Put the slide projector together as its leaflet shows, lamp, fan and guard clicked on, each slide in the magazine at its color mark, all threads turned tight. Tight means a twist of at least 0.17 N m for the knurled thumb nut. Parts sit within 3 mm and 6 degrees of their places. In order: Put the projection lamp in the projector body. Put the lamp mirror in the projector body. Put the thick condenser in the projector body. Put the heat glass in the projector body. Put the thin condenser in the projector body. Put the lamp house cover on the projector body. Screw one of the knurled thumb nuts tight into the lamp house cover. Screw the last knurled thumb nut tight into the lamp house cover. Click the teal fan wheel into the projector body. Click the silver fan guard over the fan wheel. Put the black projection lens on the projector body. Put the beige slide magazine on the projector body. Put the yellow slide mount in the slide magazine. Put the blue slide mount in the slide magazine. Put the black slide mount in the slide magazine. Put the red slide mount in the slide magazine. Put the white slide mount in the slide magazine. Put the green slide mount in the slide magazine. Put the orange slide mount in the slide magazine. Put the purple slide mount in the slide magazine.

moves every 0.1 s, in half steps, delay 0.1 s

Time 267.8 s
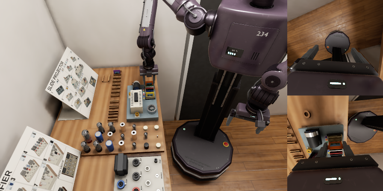C546 R503689463500600500600500505049e513556503 L605666361501600500407500537110e642532347

hold
hold
R501500502
R501502502
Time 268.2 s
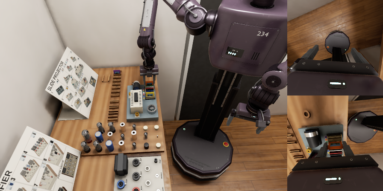C546 R503688463500600500600500505049e513556503 L605666361500600500407500537110e642532347

R503504503
R503508503
R503510500
R503508500
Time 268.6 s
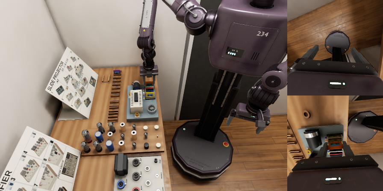C546 R503690463500600500600500505049e512557502 L605666361500600500407500537110e642532347

R503508500
R501510502
R501510502
R503508500
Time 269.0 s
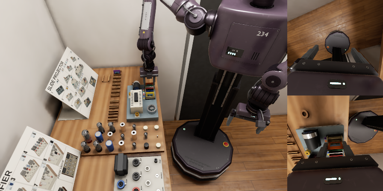C546 R503693463500600500600500505049e510558501 L605666361500600500407500537110e642532347

R503510500
R503508500
R503504500
hold
